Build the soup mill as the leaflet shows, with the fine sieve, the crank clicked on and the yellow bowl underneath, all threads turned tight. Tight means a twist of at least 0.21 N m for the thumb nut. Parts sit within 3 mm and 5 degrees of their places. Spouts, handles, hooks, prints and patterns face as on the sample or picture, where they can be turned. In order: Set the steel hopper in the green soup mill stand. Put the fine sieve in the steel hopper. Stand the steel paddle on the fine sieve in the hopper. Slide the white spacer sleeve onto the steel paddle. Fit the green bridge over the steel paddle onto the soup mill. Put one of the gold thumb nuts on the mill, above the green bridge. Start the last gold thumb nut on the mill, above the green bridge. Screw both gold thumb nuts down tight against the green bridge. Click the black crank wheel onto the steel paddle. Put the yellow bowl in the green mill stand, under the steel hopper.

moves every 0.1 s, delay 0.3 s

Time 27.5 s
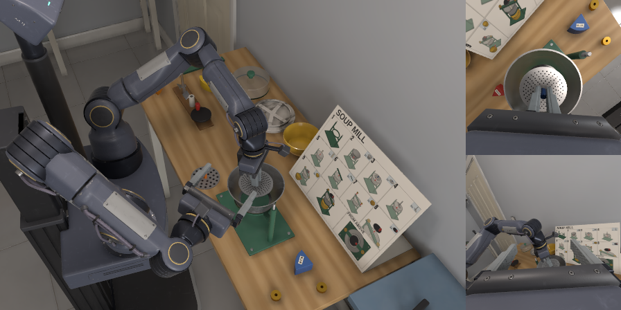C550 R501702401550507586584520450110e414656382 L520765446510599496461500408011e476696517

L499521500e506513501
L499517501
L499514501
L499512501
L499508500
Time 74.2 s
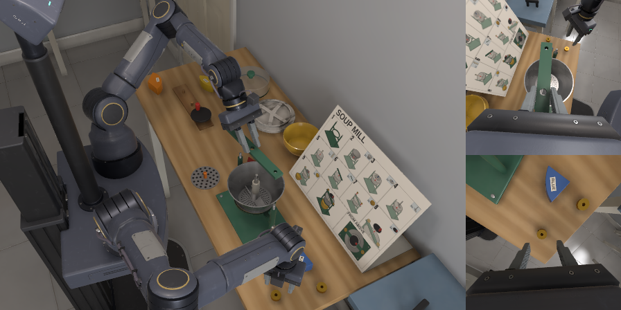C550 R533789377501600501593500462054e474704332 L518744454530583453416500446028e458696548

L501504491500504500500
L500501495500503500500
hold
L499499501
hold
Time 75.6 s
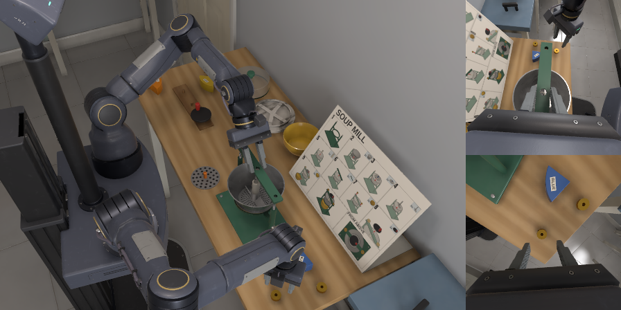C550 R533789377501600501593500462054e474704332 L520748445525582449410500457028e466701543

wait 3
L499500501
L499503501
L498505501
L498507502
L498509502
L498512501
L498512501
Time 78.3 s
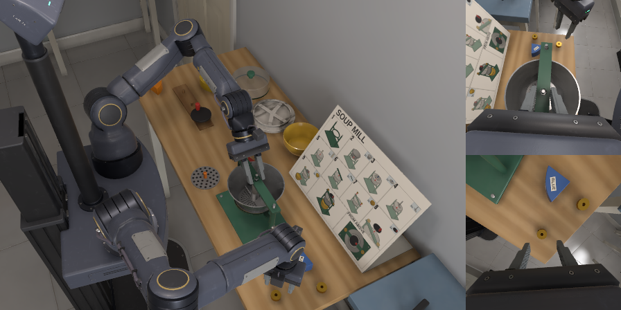C550 R533789377501600501593500462054e474704332 L520762446525582449410500457032e467706544

hold
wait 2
R499501501 L498498501
R499505501 L497495504
R499509501 L496490507
R499511500 L494484512500499500500
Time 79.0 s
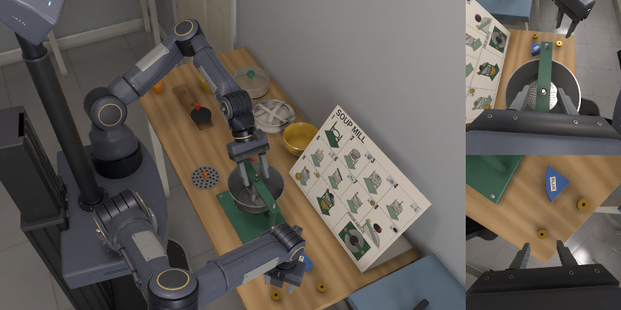C550 R533789377501600501593500462054e474704332 L520762446525583449410500457055e467706544

R499512500 L491479517500497500500
R498510501 L487477523500493500500
R499506501 L485478529500489500500
L484480534499485500500e463479518
R499501500 L483485538499482500500e457478518
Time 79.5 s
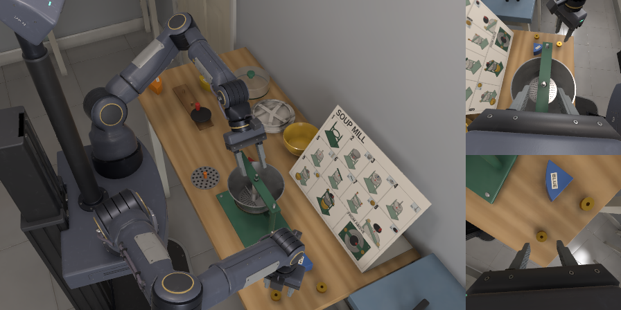C550 R533795377500600501593500462054e475707332 L517754453527583450412500453055e460701549

L482491539500481500500e455477514
L482496540500480500500
L483500539500480500500
L483504540500479500500
L484507538500479500500
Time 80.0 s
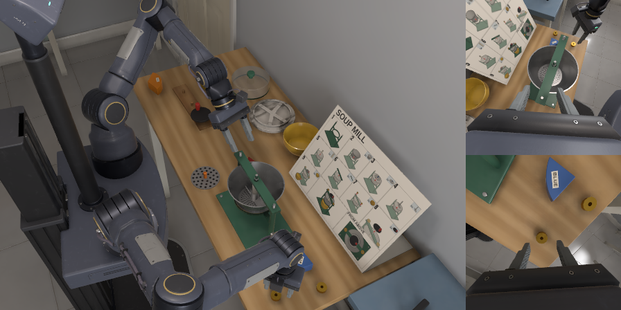C550 R533796377501600501593500462054e476708332 L509747471541582460431500428055e438689557

L484509537500479500500
L485511535500480500500
L486512533500480500500
L487514532500480500500e478481482
L488514531500480500500e484483481
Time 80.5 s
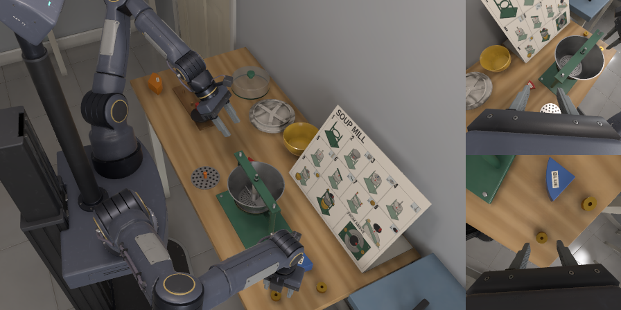C550 R533796377501600501593500462054e476708332 L501751491553582478462500408055e416676554

L489514529500479500500e491485482
L490513526501479500500
L491513523501479500500
L492512521500479500500
L493510519500480500500
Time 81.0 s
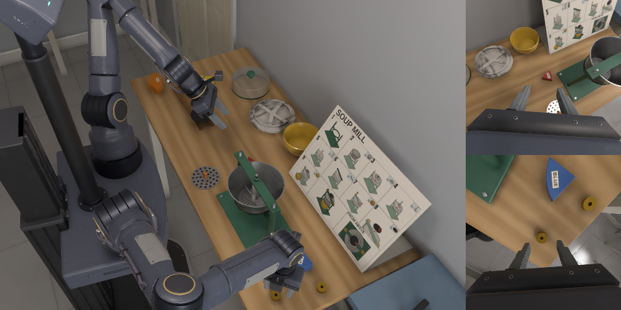C550 R533796377501600501593500462054e476708332 L496758505557582496493500400055e409669547

L494509516500480500500
L495506512500483499500
L497504508500487499500
L497502506500491500500
L498502503500495500500
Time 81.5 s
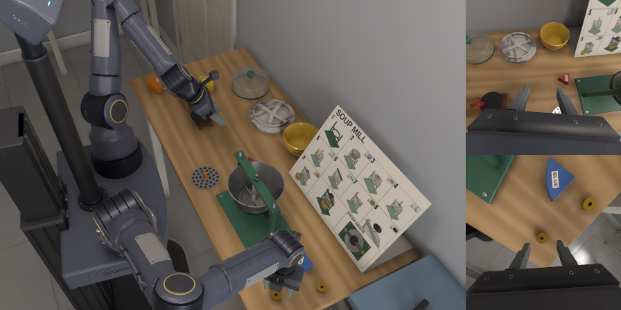C550 R533796377501600501593500462054e476708332 L493764514555582516528500404055e412668545

hold
L499500500500499500500
hold
hold
hold
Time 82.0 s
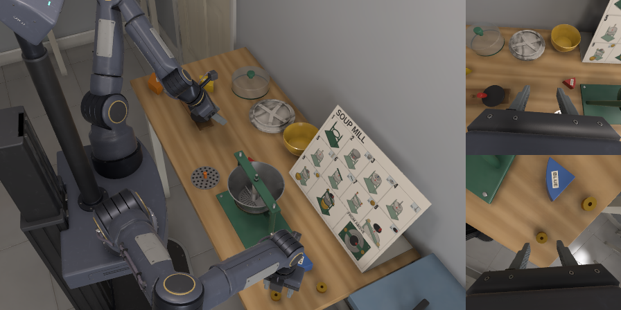C550 R533796377501600501593500462054e476708332 L493765516553582522539500408055e416669546

hold
hold
R499499501
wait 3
R499500501
R499501501
R498505501
R497510501
R497515502
R498518502499500500500
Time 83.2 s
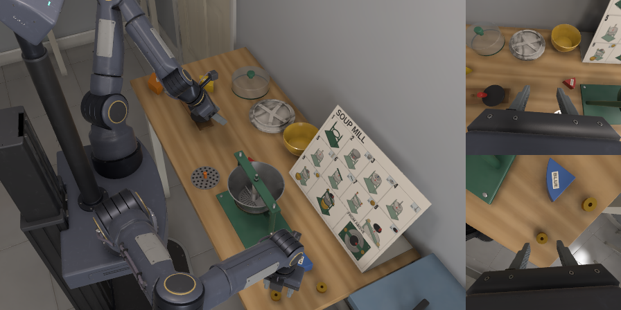C550 R533796378501600501593500462054e476708332 L493765516553582523539500408055e416669546

R498519501
R499517500
R499512500
R499507500
R499503500
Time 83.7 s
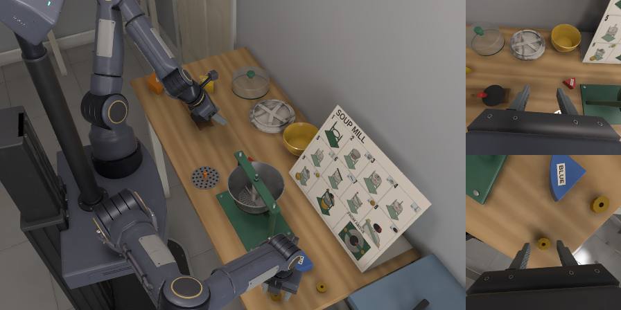C550 R532805378500600500593500462054e479713332 L493765516553582523539500408055e416669546

hold
hold
hold
hold
R499500501500500500460
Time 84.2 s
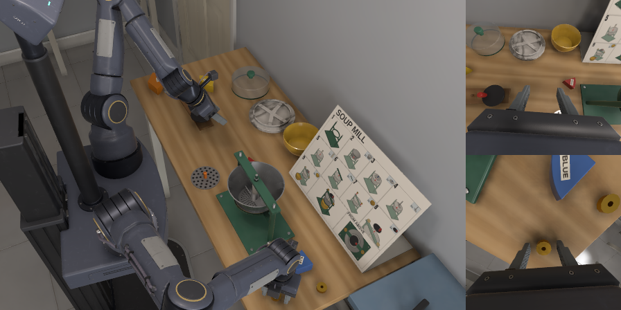C550 R532808378500600500593500462054e480714332 L493765516553582523539500408055e416669546

R499500501500500500460
R499499500500500500460
hold
R499499500500500500460
R499499501500500500463
Re499504498
hold
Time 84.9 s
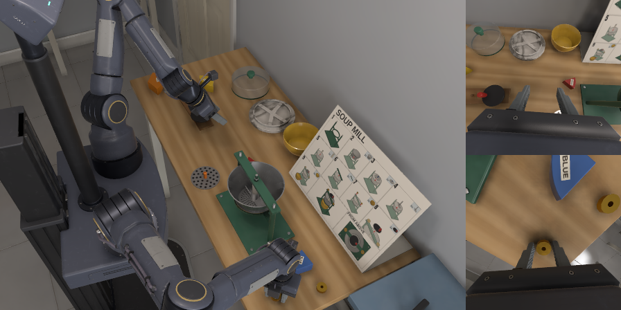C550 R532808378500600500593500462029e480714332 L493765516553582523539500408055e416669546

hold
R499498500
R499494501
R498487502
R495478506500499500500
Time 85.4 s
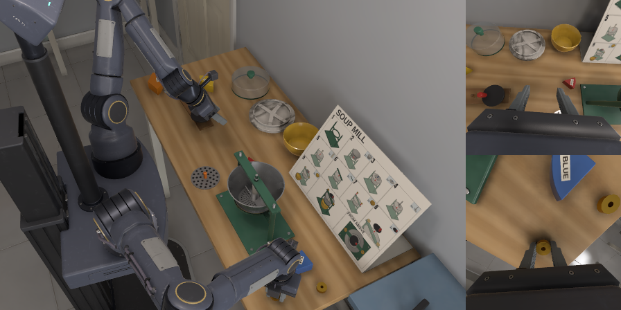C550 R532808378500600500593500462028e479715331 L493765516553582523539500408055e416669546

R491467511500498500500
R487459516500497500500
R484453522500497500500
R482453525500496500500e490472508
R480453528500496500500e491474509 Le501502503
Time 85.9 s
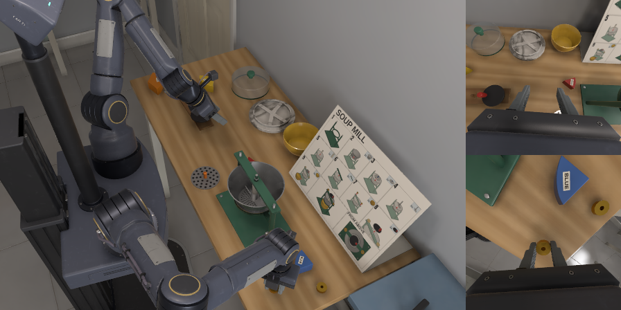C550 R529795382500600500593500464028e477706333 L493765516553582523539500408055e416669546

R479453531501496500500
R479455534501496501500
R480458536500496501500
R480461538500496500500
R481464541500496500500
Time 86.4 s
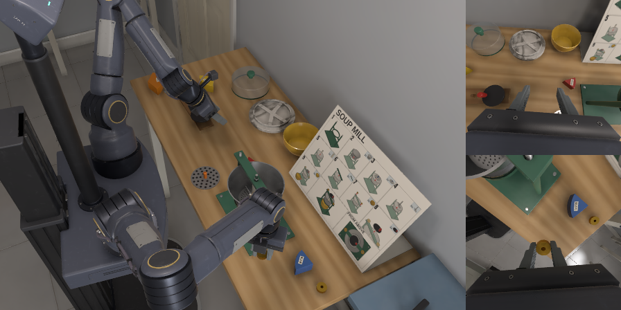C550 R520771397501600500596500471028e472691339 L493765516553582523539500408055e416670547

R481468544500496500500e513488522
R483472548500496500500e520492525
R485477550501495500500
R487482553501496500500
R489487556500496500500
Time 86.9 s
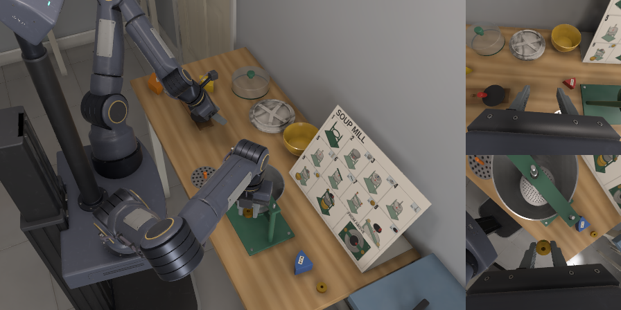C550 R511754419501600499598499478028e476683350 L493765516553582523539500408055e416670547

R492494555500496500500
R495499554501496500500e534510545
R497503549501496500500e530512542
R499505543e525512540
R500505534500498500500
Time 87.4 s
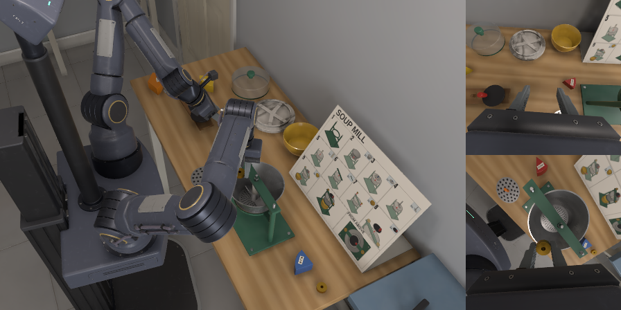C550 R507749447500600500599500485028e492683370 L493765516553582523539500408055e416670547

R500505524
R500503514501499499500
R500501507501499499500
R500500502
R499500500
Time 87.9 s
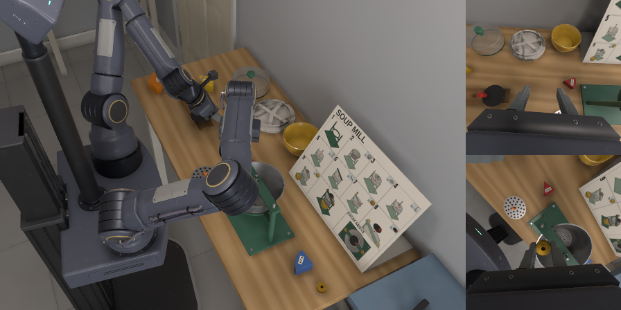C550 R507752463500600499599500488028e501688385 L493765516553582522539500408055e417670547

hold
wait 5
R500499498
hold
R499499499
hold
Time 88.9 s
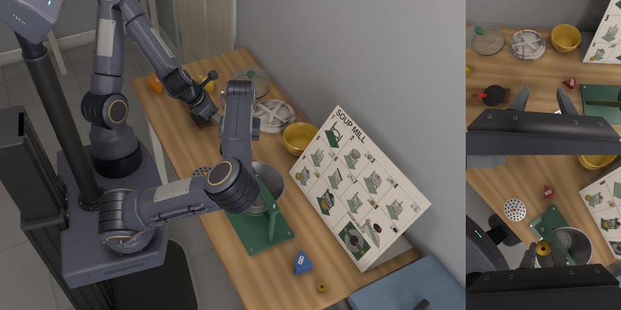C550 R507752464500600500599500489028e501688386 L493765516553582522539500408055e417670547

hold
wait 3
R499500501
R500501503
R500502507
R500504511
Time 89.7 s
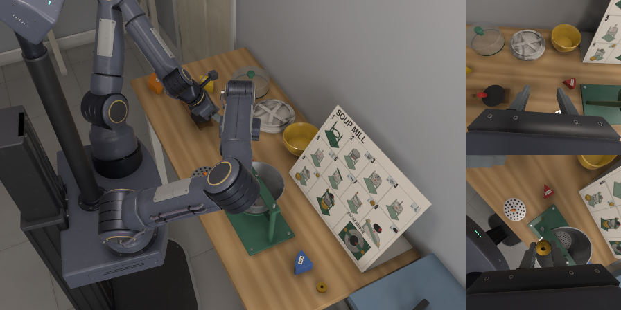C550 R507752463500600500599500489028e501688386 L493765516553582522539500408055e417670547

R500507513
R500508513
R500507508
R499507503
R499507500
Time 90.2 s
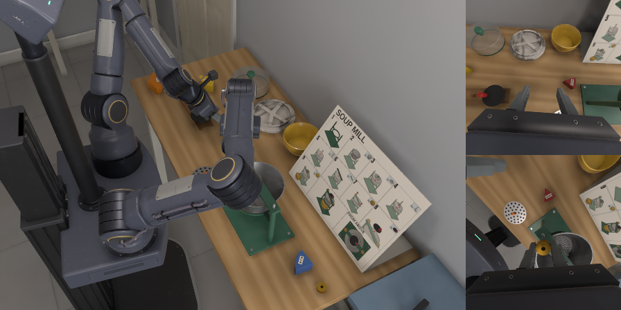C550 R508754468500600500599500489028e504690391 L493765516553582522539500408055e417670547

R499506500
R500505499
R499504499
R499502499
hold
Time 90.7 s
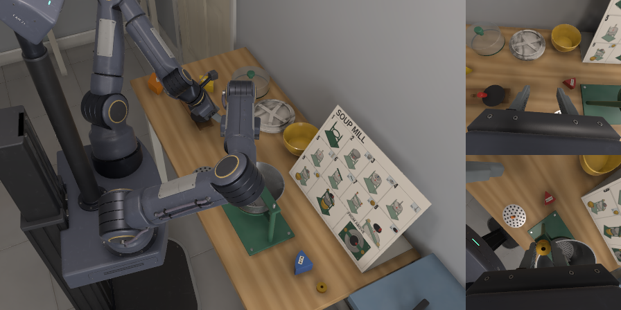C550 R508758470500600500599500489028e505691392 L493765516553582522539500408055e417670547

hold
R499500500500500500526
hold
hold
hold
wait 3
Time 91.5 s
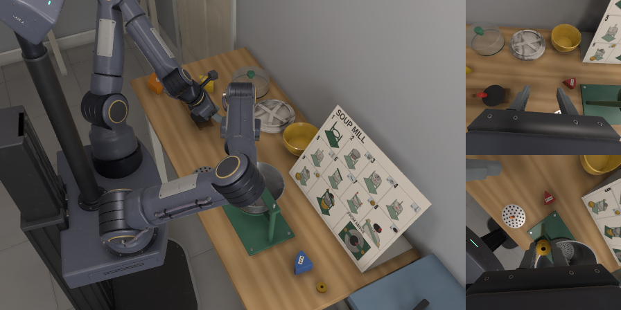C550 R508759470500600500599500489041e505692392 L493765516553582522539500408055e417670547

hold
R499499499
R499498499
R499494499
R500489499
R502483497
R506478494500499500500
R513476489
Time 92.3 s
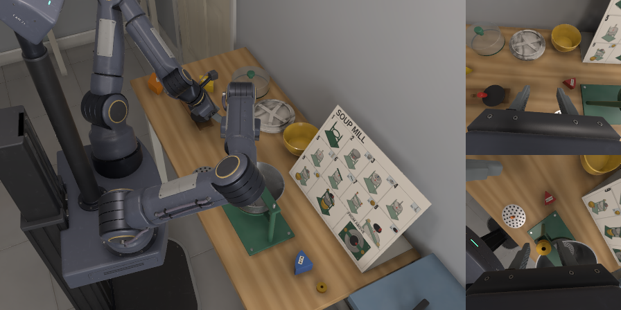C550 R508758470500600500599500489054e504691392 L493765516553582522539500408055e417670547

R522476483500498500500
R531481477500497500500e498502483
R538487472500497500500e500506481
R543495467500497500500e501508480
R544502464500497500500e502509480
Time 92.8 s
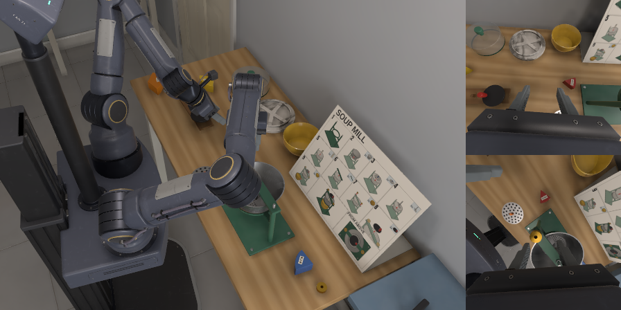C550 R515747465500600500600500491054e502688387 L493765516553582522539500408055e416670547

R542509462500497500500e502511480
R539514461e502513480
R536518461499498499500e502514480
R533521460499498499500
R531524459500498499500
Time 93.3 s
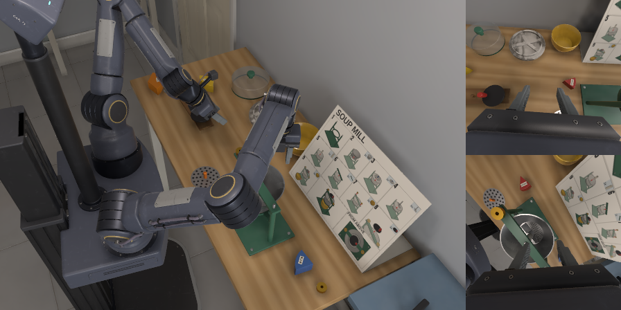C550 R537747447499600501600501497054e502693376 L493765516553582522539500408055e416670546

R528527458500498500500
R524529457500498500500
R522532456500498500500
R519533457
R516533458500499499500
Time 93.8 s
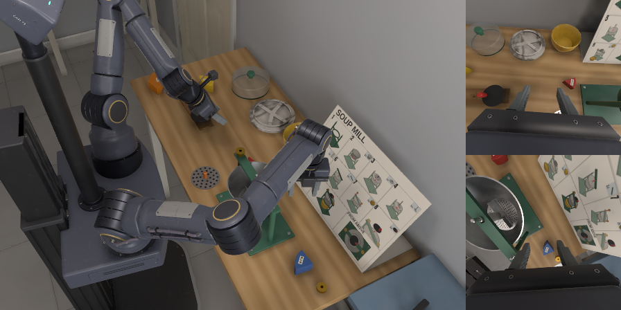C550 R553760426500600500600500500054e502701365 L493765516553582522539500408055e416670547

R514534457500498499500
R512534458
R510533459e497521483
R507532462499499500500e496521484
R505528466
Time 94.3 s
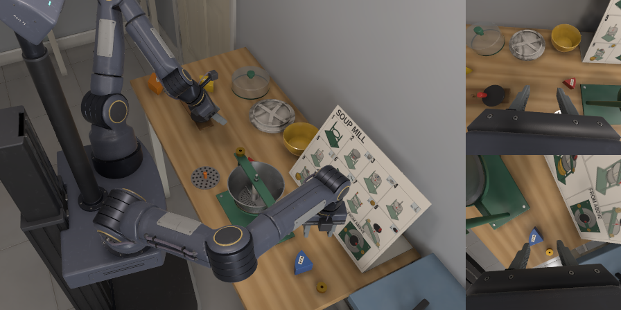C550 R562777404500600500600500503054e500710355 L493765516553582522539500408055e416670547

R504523472
R502518479
R501512486500499499500
R500506492
R500503496
